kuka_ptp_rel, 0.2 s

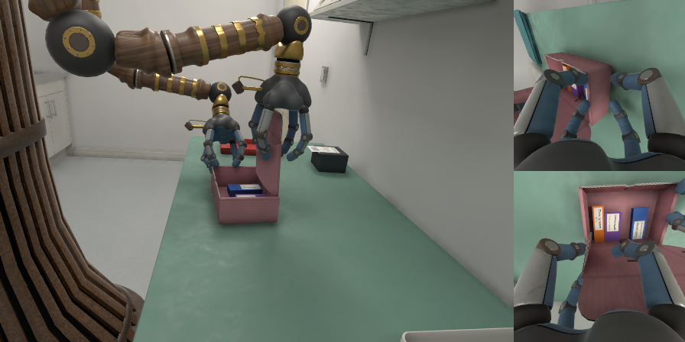R joints 2 17 -17 90 5 -107 -32, 643 -129 1046, -1 -1 -100, 67 75 -1, 66, tips 0 -44 180, 40 2 178, 0 41 179, -42 0 179. L joints -3 -3 7 85 46 -83 -49, 526 70 922, 7 -71 -71, -75 42 -50, 64, tips 0 42 179, 41 0 179, -1 -42 179, -42 0 179. Torso joints 690. Base. Camera 483 -849 1266, 15 92 -36, 99 -12 9

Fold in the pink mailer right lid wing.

R: PTP_REL {A1 -0.62, A2 0.64, A3 -2.29, A4 -0.66, A5 1.11, A6 0.29, A7 -8.46}
R: GRIP(64.2)
L: GRIP(60.1)
L: SET_index({index_x 0.3, index_y 0.9, index_z 0.8})
